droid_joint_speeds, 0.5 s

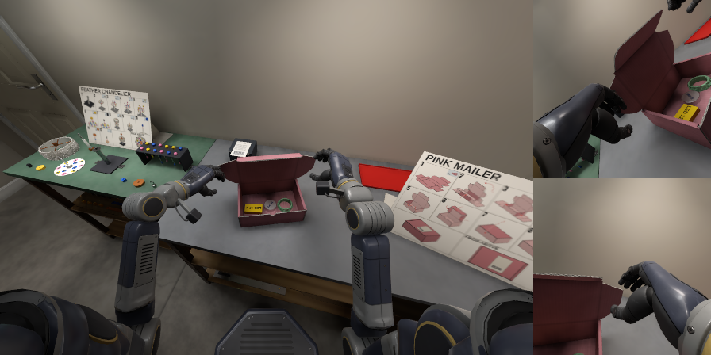R joints 18 6 -19 127 6 -53 27, 521 -157 1035, 66 36 -66, 76 -32 57, 43, tips 15 18 124, 21 76 125, 4 76 125, -12 77 122, -27 79 109. L joints 61 18 -53 116 46 -64 -27, 509 168 957, 45 -22 -87, -74 45 -50, 32, tips 15 -23 124, 21 -70 125, 4 -70 125, -12 -71 122, -28 -73 109. Torso joints 562. Base. Head 0 47. Camera 112 0 1423, 68 0 -73, 0 -100 0

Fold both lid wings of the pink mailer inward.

[0.32, 0.37, 0.06, -0.35, 0.60, -0.34, 0.11, 0.63, 0.001, 0.017, 0.001, 0.000, -0.008, 0.000, 0.000, -0.004, 0.000, 0.000, -0.003, 0.000, 0.000, -0.004, 0.000, -0.11, -0.02, 0.20, -0.01, -0.23, 0.07, 1.19, 0.67, 0.000, 0.000, 0.000, 0.000, 0.000, 0.000, 0.000, 0.000, 0.000, 0.000, 0.000, 0.000, 0.000, 0.000, 0.000, 0.000, 0.000, 0.000, 0.000, 0.00, 0.00]
